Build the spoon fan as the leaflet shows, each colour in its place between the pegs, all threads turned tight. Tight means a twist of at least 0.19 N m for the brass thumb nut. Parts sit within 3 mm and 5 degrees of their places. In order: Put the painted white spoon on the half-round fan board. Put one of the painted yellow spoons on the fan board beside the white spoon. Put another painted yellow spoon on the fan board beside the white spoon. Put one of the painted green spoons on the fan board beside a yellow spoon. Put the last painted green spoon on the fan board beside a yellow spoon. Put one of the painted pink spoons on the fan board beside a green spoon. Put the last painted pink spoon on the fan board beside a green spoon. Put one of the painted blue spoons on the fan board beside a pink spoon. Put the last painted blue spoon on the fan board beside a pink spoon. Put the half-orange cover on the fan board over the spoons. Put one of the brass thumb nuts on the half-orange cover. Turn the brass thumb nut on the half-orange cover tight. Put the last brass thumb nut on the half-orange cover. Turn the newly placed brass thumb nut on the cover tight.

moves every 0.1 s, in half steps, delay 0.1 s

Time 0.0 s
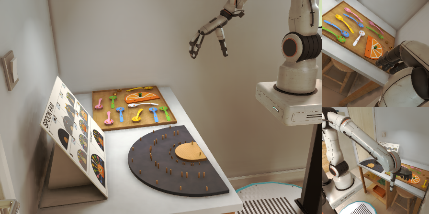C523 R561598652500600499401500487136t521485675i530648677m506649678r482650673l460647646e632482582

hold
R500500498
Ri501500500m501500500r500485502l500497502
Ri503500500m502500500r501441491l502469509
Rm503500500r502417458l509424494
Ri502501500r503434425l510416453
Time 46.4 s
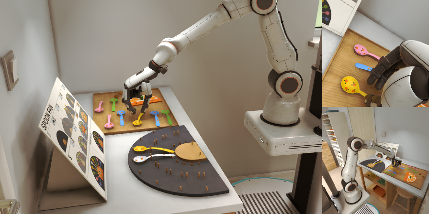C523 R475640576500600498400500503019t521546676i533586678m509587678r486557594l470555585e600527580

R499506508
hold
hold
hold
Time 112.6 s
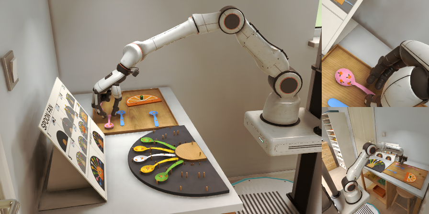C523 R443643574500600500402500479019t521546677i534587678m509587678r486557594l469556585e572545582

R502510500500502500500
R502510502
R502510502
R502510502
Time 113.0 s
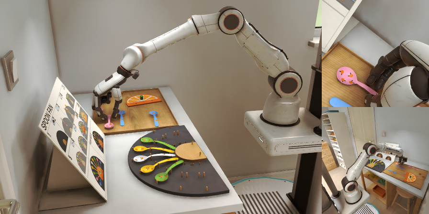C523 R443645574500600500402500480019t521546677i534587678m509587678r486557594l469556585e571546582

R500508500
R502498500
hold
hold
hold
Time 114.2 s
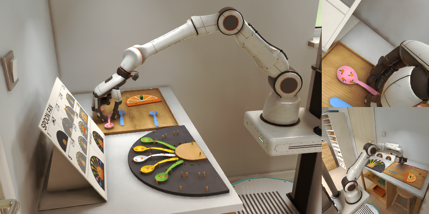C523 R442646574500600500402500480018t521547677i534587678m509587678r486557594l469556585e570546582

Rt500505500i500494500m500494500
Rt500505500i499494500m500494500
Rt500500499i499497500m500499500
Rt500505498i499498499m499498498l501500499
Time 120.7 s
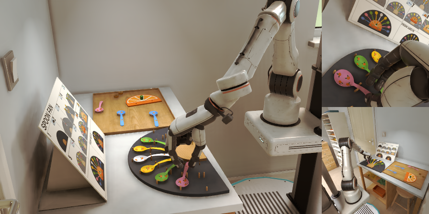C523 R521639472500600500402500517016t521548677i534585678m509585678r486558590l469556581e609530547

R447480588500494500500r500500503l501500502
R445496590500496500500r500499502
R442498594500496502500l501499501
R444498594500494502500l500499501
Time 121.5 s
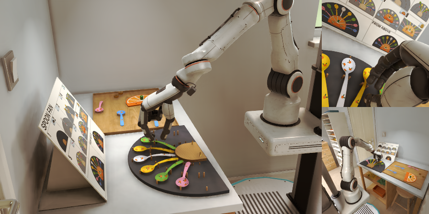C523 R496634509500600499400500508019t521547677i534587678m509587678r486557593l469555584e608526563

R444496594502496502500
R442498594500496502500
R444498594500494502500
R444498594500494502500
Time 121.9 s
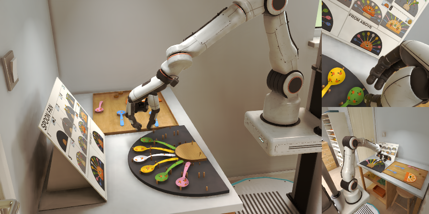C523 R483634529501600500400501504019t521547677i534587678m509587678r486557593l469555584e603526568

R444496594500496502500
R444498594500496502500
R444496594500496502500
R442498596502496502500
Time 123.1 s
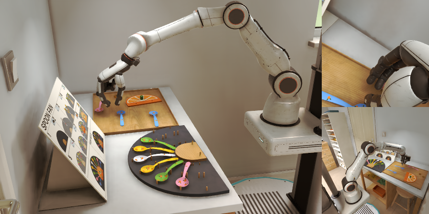C523 R444634589500600499400500491019t521547677i534587678m509587678r486557593l469555584e575542586

R445504590500494502500
R447510588
R452520581500496502500
R462526563
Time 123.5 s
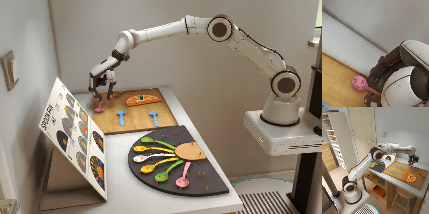C523 R431635609501600499401501487019t521547677i534587678m509587678r486557593l469555584e563557596

R473526544501498504500
R485518522
R495508509
hold
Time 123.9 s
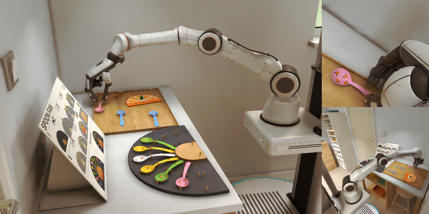C523 R424641619500600499401500485019t521547677i534587678m509587678r486557593l469555584e556571602

hold
hold
hold
R500496498
hold
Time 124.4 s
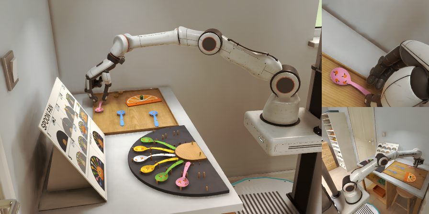C523 R424641619500600499401500485019t521547677i534587678m509587678r486557593l469555584e556571602

R502498498
hold
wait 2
R503500496
R505502491
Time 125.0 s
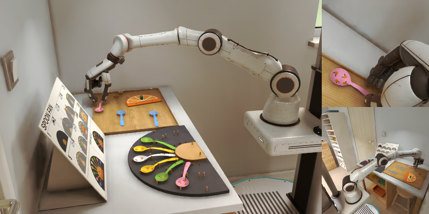C523 R424641619500600499401500485019t521547677i534587678m509587678r486557593l469555584e556571602

R507504489
R507504489
R503506494
R502508498
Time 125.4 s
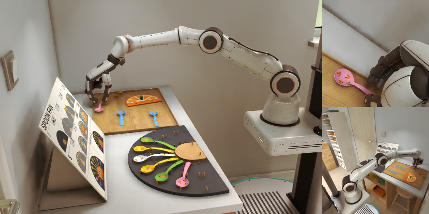C523 R425642617500600499401499485019t521547677i534587678m509587678r486557593l469555584e557569601

R502510500
R502508500
R502510500
R502510500
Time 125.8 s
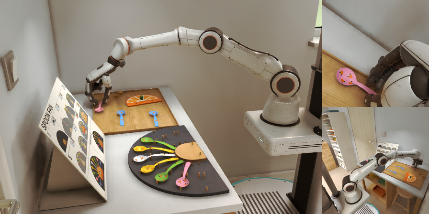C523 R425645617500600499401500485019t521547677i534587678m509587678r486557593l469555584e556569601

R502510500
R502508500
R502498500
hold
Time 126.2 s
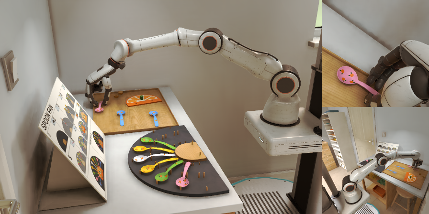C523 R425647617500600499401500485019t521547677i534587678m509587678r486557593l469555584e556570601

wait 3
Rt500499500
Rt500499499m499500499
R504496499
Rt500501500i500499500m500499500
Rt500503501i500495500m500496501
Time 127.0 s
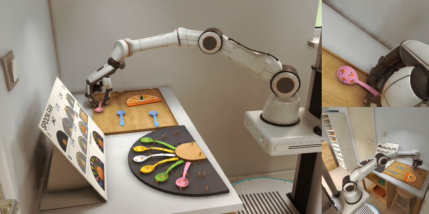C523 R425646617500600499401500485019t521546676i534587678m508586677r486557593l469555584e556570601

hold
Rt500505500i499494500m500495500
Rt500506500i499494500m500494500
Rt500506500i500494500m500494500
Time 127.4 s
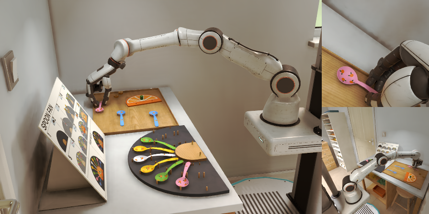C523 R425646617500600499401500485010t521550677i534581678m509581678r486557593l469555584e556569601

Rt500503499i500498499m500499499
Rt501507497i499498498m500498498r500501498l501500498
Rt501512496i499497498m500497497r500500496l501501496
R502492500i499496498m500495497r500500496
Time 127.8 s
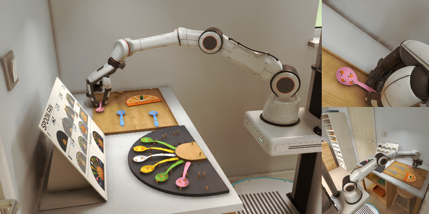C523 R425646617500600499401500485008t522551677i534580678m509580678r486557592l470555583e556569601

R502484500i499494499r500500496l501501496
R502474500i499494498r500500496l501501497
R504470499r500501496l501501497
R511462491502510500500r500501496l500501497
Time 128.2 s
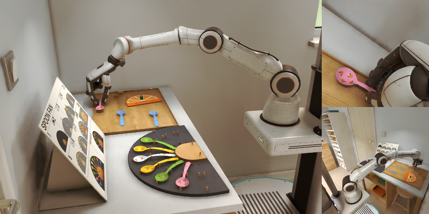C523 R425643617500600499401499485007t522552677i534579678m509580678r486557587l470557578e557569601

R521454475502526500500
R533460459500536500500r499501496l500501497
R542478450500538500500
R546490448502538500500r499501497l500501497
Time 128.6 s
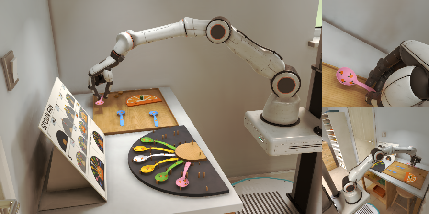C523 R430635611500600499400500506007t522552677i534579678m509580678r486558582l470558574e563557595

R545492446502538500500
R545492446502536498500r500502498
R547496445502536498500
R547498444502538498500
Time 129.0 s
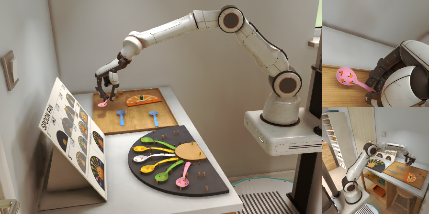C523 R440634600499600499406499534007t522552677i534579678m509580678r486560580l469559572e572545586

R547498445502538498500
R547498445502538498500
R548498447502538498500
R546500448499538496500
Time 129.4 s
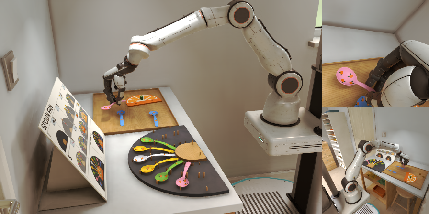C523 R450634589499600500420499560007t522552677i534579678m509580678r486560579l469559572e579539578

R546498448499538496500
R548500447501538496500
R548500447502538498500
R547500445500538498500
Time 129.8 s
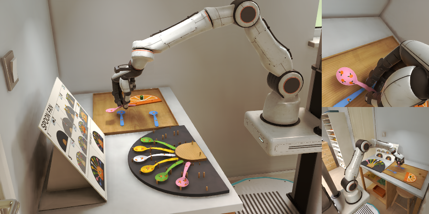C523 R460634578499600500441499580007t522552677i534579678m509580678r486560579l469559572e581537572

R548500447499538496500
R548500447499538496500
R546500448500538498500
R548500447500538498500
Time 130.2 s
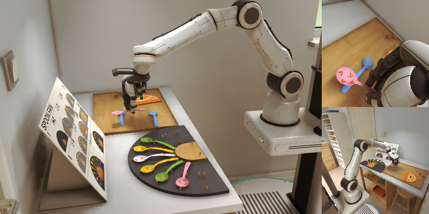C523 R470634567499600500466500594007t522552677i534579678m509580678r486560579l469559572e582538565

R548502447499538496500
R546500448499538496500
R548500449499538496500
R548500449498538498500
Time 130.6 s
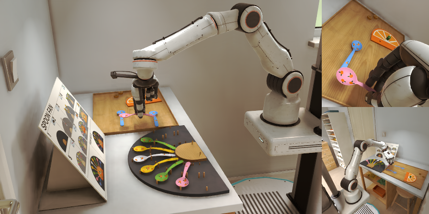C523 R480634556499600501494499600007t522552677i534579678m509580678r486560579l469559572e580540560

R548502447498540498500
R548502449499538496500
R548502447498538496500t502511497i499496499m499495498r499501500
R548502449498538498500
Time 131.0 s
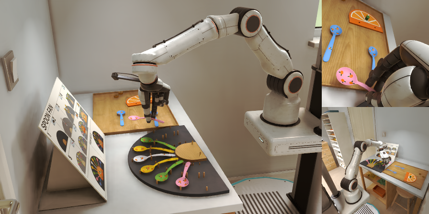C523 R491634544499600501524500597007t522552677i534579678m509580678r486560579l469559572e579543554

R546502450498538498500
R548504449498540498500
R548506449498540496500
R544508452498536498500
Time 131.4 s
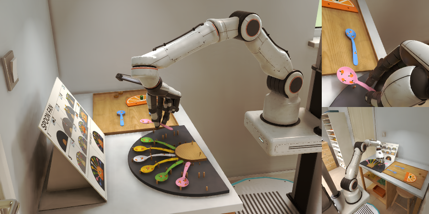C523 R501635533499600500551500586007t522552677i534580678m509580678r485561580l469559572e577546550

R543510456498534498500
R534514465498528498500
R523518479498520498500
R513514490498510498500
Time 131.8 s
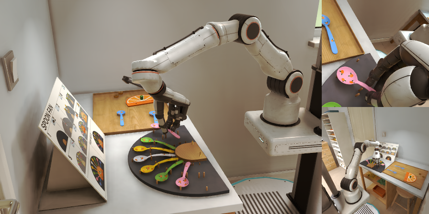C523 R508637525499600500569500572007t522552677i534580678m509580678r485561580l469559572e577548547

R506506497498504498500
hold
R502498502
hold
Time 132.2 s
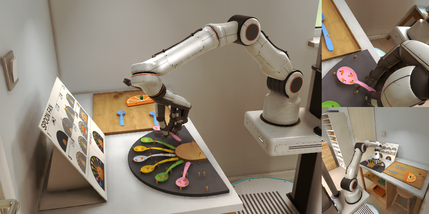C523 R509639523500600500571500570007t522552677i534580678m509580678r485561580l469559572e576549547

Rt501510497i499494498
hold
R503500506
hold
hold
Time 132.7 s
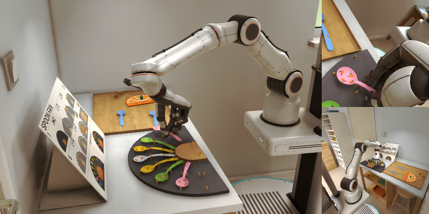C523 R510639524500600500571500570007t522552677i534580678m509580678r485561580l469559572e576549547

hold
R498498496500504500500
R495502493500506500500
R495510495
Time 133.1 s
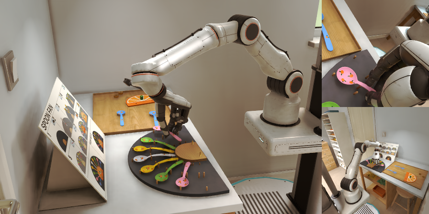C523 R509639523500600500572500569007t522552677i534580678m509580678r485561580l469559572e576549547

R498514500
R502516502
R502512504
R502510502
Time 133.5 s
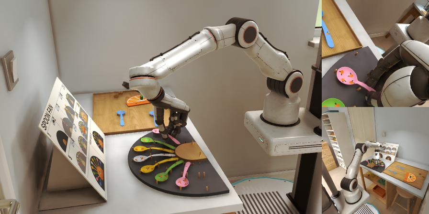C523 R509643523500600500573500568007t522552677i534580678m509580678r485561580l469559572e574552546

R500506502
hold
R502498502
R502498502
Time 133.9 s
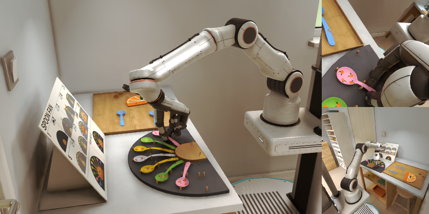C523 R508644523500600500573500568007t522552677i534580678m509580678r485561580l469559572e574552546

hold
Rt500508498i499495499m500497499
Rt500503499i500498499m500499499
Rt500499500i500501500m500501500
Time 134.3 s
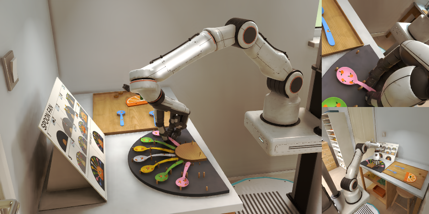C523 R509644523500600500573500568007t522552677i534580678m509581678r485561580l469559572e574552546

Rt500499500i500502500m500501500
Rt500499500i500502500m500502500
Rt500498500i500503500m500502500
Rt501497500m500502500
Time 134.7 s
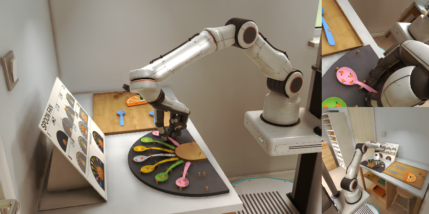C523 R509644523500600500573500568011t522550677i534582678m509583678r485561580l469559572e574552546

Rt500498500i500503500r500499502l501498503
Rr501495505l500498505
Rt500501500i499500500r501498508l501496506
Rr501499505l500498507
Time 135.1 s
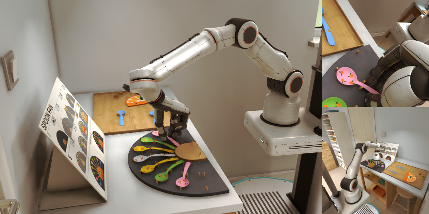C523 R509644523500600500573500568016t522548677i534585678m509584678r486558582l469557575e574552546

R502492502r500500503l501499505
R502484502r499500503l501501504
R500476502r499500503l501500503
R501472506500502500500t499498500i500502500m500502500r500500503
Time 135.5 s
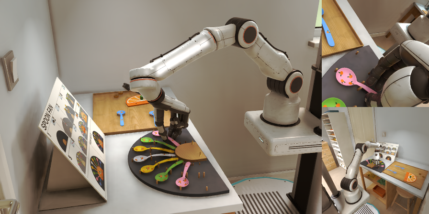C523 R509642523500600500573500568015t522548677i533584678m509584678r486557589l470555582e574551546

R496464529500510500500r500500503
R489460556500520500500r500500503
R482474581500526500500
R478490596502528500500
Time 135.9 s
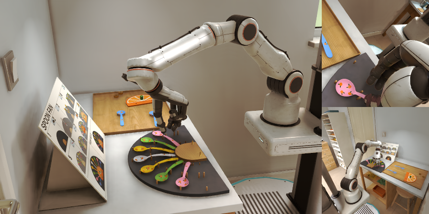C523 R507635528500600499578500562018t521547677i533586678m509586678r486557593l470555584e574549550

R477500602502526500500
R477500606500528500500
R477504606500528500500
R479508602502528500500
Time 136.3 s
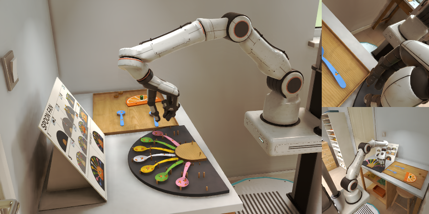C523 R501634550500600500589500545018t521546677i533586678m509586678r486557594l470555584e571549560

R480516591502526500500
R482522579500522500500
R489526556500516500500
R493524537502510502500
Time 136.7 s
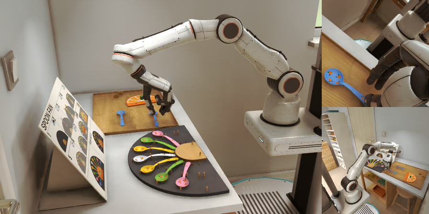C523 R496638569501600499597499526019t521546677i533586678m509586678r486557594l470555584e565552570

R496514519502506502500
hold
R502496500
hold
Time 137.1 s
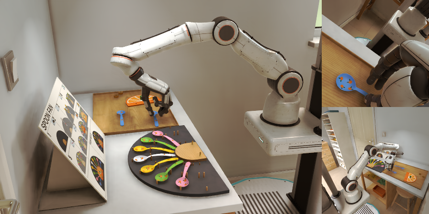C523 R495641575500600500598500521019t521546677i533586678m509586678r486557594l470555584e563554573

hold
hold
hold
R502498498
hold
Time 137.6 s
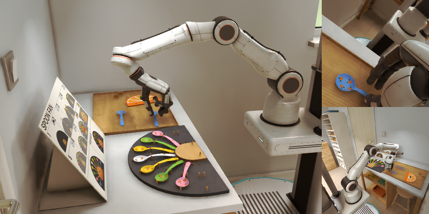C523 R495641574500600500598500521019t521546677i533586678m509586678r486557594l470555584e564554573

hold
hold
R500500500
R498502496
R495504495
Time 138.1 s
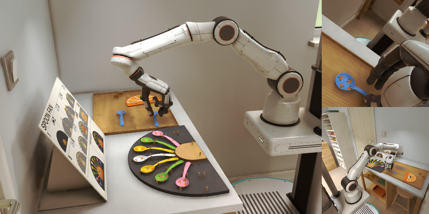C523 R495641574500600500598500521019t521546677i533586678m509586678r486557594l470555584e564554572

R495504493
R495506495
R498508498
R500508500
